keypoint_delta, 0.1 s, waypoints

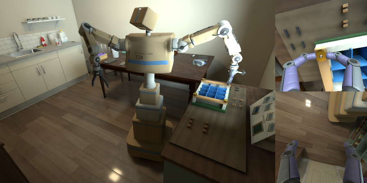R -358 565 1136, 0 100 0, 96 0 -29, 126, tips 0 -74 146, 0 74 147. L 749 617 1127, 0 100 0, -66 0 -75, 21, tips 0 19 129, 0 -19 129. Base. Camera 713, -3 49 87, 100 6 0

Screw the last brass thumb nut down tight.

R499500500500501500500501500 L499499501504500519500500477t500485491i500525484 B500500500
